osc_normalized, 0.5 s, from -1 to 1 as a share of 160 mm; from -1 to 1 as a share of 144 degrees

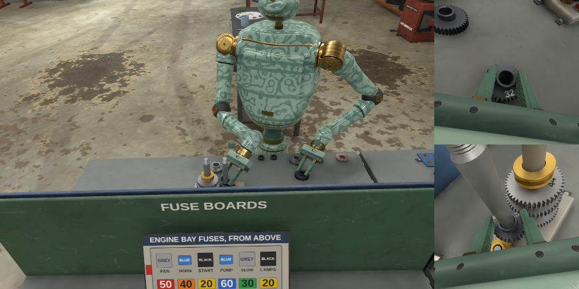R 536 -61 103, 75 -30 -58, -39 -92 -3, 42. L 287 219 29, 77 -28 -57, -34 -94 2, 32. Base. Camera 1419 330 1018, -72 -35 -60, -40 92 -5

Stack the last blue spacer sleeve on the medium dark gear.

[-0.360, -0.039, 0.009, -0.001, -0.003, 0.040, 0.23, 0.193, -0.060, 0.411, -0.001, -0.001, -0.015, 0.61, 0.000, 0.000, 0.000]
